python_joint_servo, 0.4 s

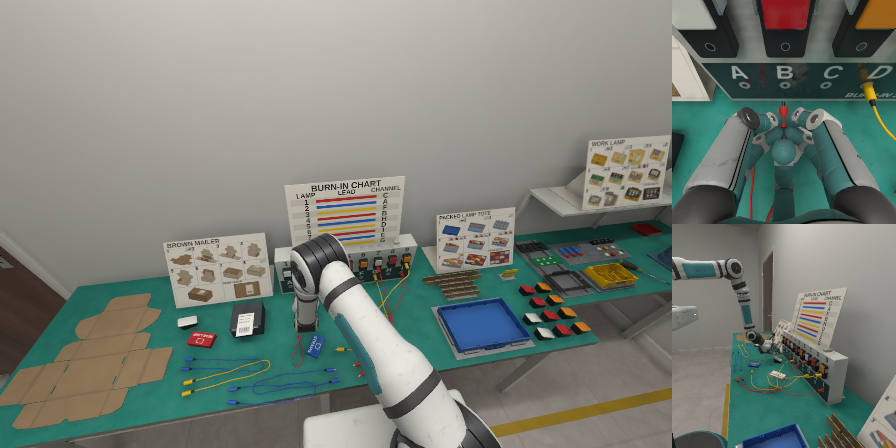R joints -27 67 103 31 -42 138, 662 205 73, 78 1 -63, -50 -59 -63, 14, tips 0 -16 147, 16 -5 147, 6 6 143, 12 -17 93, -8 -4 143. Torso joints 834. Base. Camera 28 175 1009, 76 -12 -64, -16 -99 0
arm.servo_j([-0.463, 1.169, 1.791, 0.533, -0.736, 2.406])
arm.gripper.move(0.014)
arm.move_thumb(0.000, -0.016, 0.147)
arm.move_index(0.016, -0.005, 0.147)
arm.move_middle(0.006, 0.006, 0.143)
arm.move_ring(0.012, -0.017, 0.093)
arm.move_little(-0.008, -0.004, 0.143)
torso.move(0.834)
base.move(0.000, 0.000, 0.000)

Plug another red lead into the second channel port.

arm.servo_j([-0.449, 1.200, 1.746, 0.523, -0.724, 2.400])
arm.gripper.move(0.011)
arm.move_thumb(0.000, -0.016, 0.146)
arm.move_middle(-0.003, -0.003, 0.135)
arm.move_ring(0.013, -0.017, 0.093)
arm.move_little(0.004, 0.002, 0.135)
